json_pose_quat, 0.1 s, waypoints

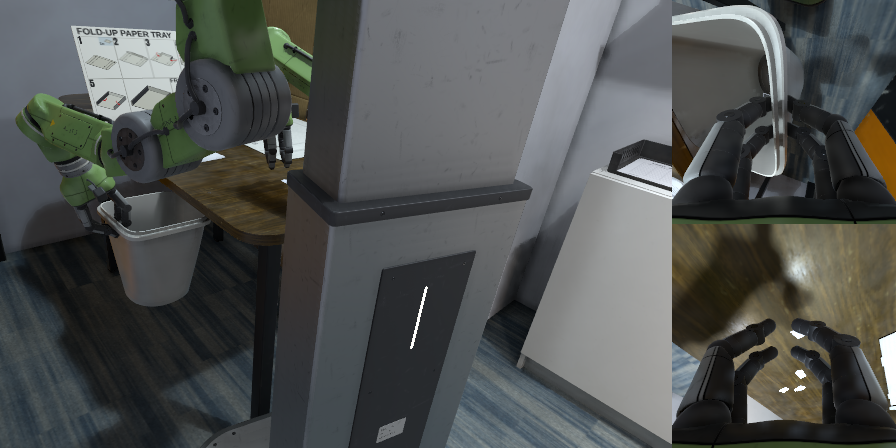R 472 -75 816, -2 -11 -99, 98 -20 1, 16, tips 19 -16 146, 18 16 146, -18 16 146, -18 -16 146. L 451 299 694, 9 -33 -94, -25 90 -35, 0, tips 18 4 145, 18 -9 146, -18 -7 146, -18 5 146. Base. Camera -501 335 1182, 76 -47 -44, -47 -88 12
{"right": {"position": [0.472, -0.075, 0.816], "rotation": [0.037, 0.774, 0.631, -0.041], "gripper": 0.016, "thumb": [0.019, -0.016, 0.146], "index": [0.018, 0.016, 0.146], "middle": [-0.018, 0.016, 0.146], "ring": [-0.018, -0.016, 0.146]}, "left": {"position": [0.451, 0.299, 0.694], "rotation": [0.023, -0.132, 0.975, -0.175], "gripper": 0.000, "thumb": [0.018, 0.004, 0.145], "index": [0.018, -0.009, 0.146], "middle": [-0.018, -0.007, 0.146], "ring": [-0.018, 0.005, 0.146]}, "base": [0.000, 0.000, 0.000]}

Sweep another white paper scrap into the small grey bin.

{"right": {"position": [0.459, -0.226, 0.826], "rotation": [0.041, 0.742, 0.667, -0.044], "gripper": 0.017}, "left": {"rotation": [0.024, -0.132, 0.976, -0.170], "thumb": [0.018, -0.026, 0.125], "index": [0.018, 0.034, 0.110], "middle": [-0.018, 0.037, 0.108], "ring": [-0.018, -0.032, 0.121]}, "base": [0.000, 0.001, -0.001]}
